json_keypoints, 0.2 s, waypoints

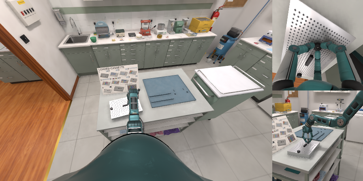R 578 56 59, -7 -1 -100, -96 -27 7, 20, tips 0 -19 152, 16 9 152, -16 9 152. Base. Camera 105 3 840, 63 2 -78, 3 -100 0
{"arm": {"points": [586.0, 58.2, 178.3, 597.1, 61.9, 57.1, 558.4, 50.9, 60.0], "thumb": [0.0, -18.7, 152.3], "index": [16.2, 9.4, 151.7], "middle": [-15.6, 9.0, 151.7]}, "base": [0.0, 0.0, 0.000]}

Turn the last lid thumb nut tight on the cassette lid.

{"arm": {"points": [586.2, 56.9, 177.2, 598.0, 60.8, 56.0, 557.5, 49.3, 59.0], "thumb": [0.0, -20.6, 152.3], "index": [17.7, 10.3, 151.7], "middle": [-16.6, 9.0, 151.6]}}
